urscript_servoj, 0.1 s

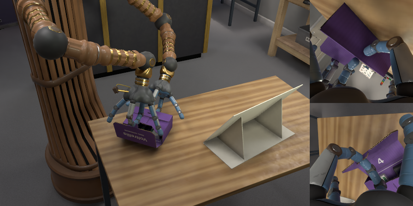R joints 33 89 -117 108 67 -93 -24, 635 -246 150, 12 -51 -85, -19 83 -52, 0, tips 0 -9 162, 116 0 177, 0 8 162, -125 0 173. L joints 62 49 -113 105 78 -34 -42, 585 -32 60, 19 -81 -56, -13 54 -83, 23, tips 0 21 163, 146 0 158, 0 -21 162, -146 0 157. Torso joints 402. Base. Camera 1301 -1022 1010, -47 66 -59, 82 58 0
servoj([0.5804, 1.5604, -2.0405, 1.8806, 1.1723, -1.6247, -0.4110]) # right
rq_move(255) # right
set_thumb([0.000, -0.009, 0.162]) # right
set_index([0.116, 0.000, 0.177]) # right
set_middle([0.000, 0.008, 0.162]) # right
set_ring([-0.125, 0.000, 0.173]) # right
servoj([1.0741, 0.8603, -1.9697, 1.8333, 1.3644, -0.5896, -0.7270]) # left
rq_move(225) # left
set_thumb([0.000, 0.021, 0.163]) # left
set_index([0.146, 0.000, 0.158]) # left
set_middle([0.000, -0.021, 0.162]) # left
set_ring([-0.146, 0.000, 0.157]) # left
set_torso([0.402])
set_base([0.000, 0.000, 0.0000])

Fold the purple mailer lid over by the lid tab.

servoj([0.5803, 1.5610, -2.0405, 1.8794, 1.1738, -1.6251, -0.4132]) # right
set_thumb([0.000, -0.010, 0.162]) # right
set_middle([0.000, 0.009, 0.162]) # right
set_ring([-0.125, 0.000, 0.174]) # right
servoj([1.0666, 0.8538, -1.9730, 1.8185, 1.3602, -0.5879, -0.7319]) # left
rq_move(243) # left
set_thumb([0.000, 0.019, 0.162]) # left
set_middle([0.002, 0.001, 0.148]) # left
set_torso([0.401])
set_base([0.000, 0.000, 0.0001])
